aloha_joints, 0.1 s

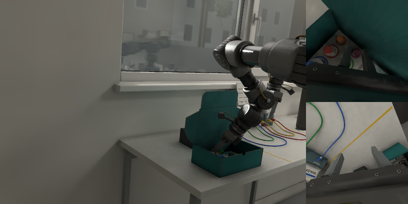R joints 111 45 -117 116 -64 6 101, 490 -280 982, 8 13 -99, -86 51 0, 75. L joints 97 -16 -135 106 -75 -24 63, 488 77 855, 52 26 -81, 45 -89 0, 28. Torso joints 755. Base. Camera -233 972 1248, 79 -59 -18, -59 -80 7
[1.690, -0.285, -2.349, 1.855, -1.303, -0.425, 1.097, 0.26, 1.931, 0.780, -2.045, 2.032, -1.118, 0.103, 1.771, 0.68, 0.755, 0.000, 0.000, 0.000]

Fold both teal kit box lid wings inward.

[1.739, -0.288, -2.308, 1.912, -1.333, -0.391, 1.136, 0.26, 1.931, 0.744, -2.039, 2.012, -1.121, 0.129, 1.684, 0.54, 0.755, 0.000, 0.000, 0.001]
